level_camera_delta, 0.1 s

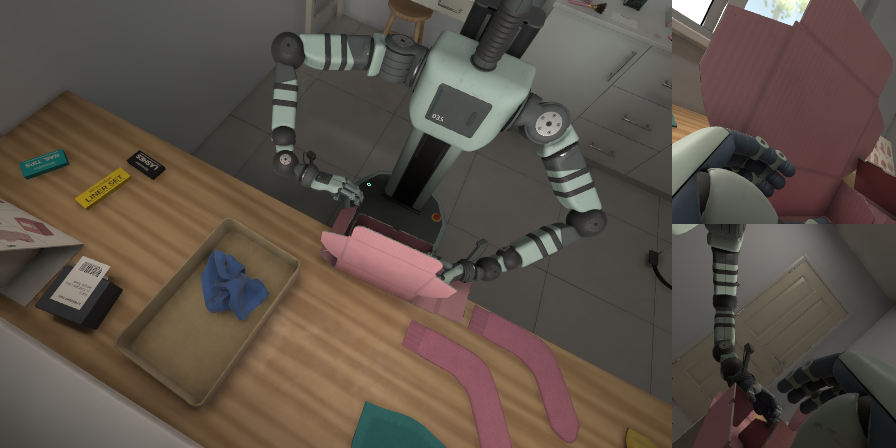R 130 806 487, 65 71 -28, 65 -70 -28, 64, tips 13 1 105, 18 77 105, 4 78 105, -11 78 102. L 330 842 319, -87 11 47, 49 25 84, 40, tips 18 -14 104, 18 -67 105, 4 -67 105, -8 -67 102. Base. Camera 1664, 10 89 45, 99 -11 0

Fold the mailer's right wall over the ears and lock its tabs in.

R467511490496499488486t500504500i500498500m500499500r500500500 L500510500503500499502t495501500i500500500m500500500r497500500 B500500500
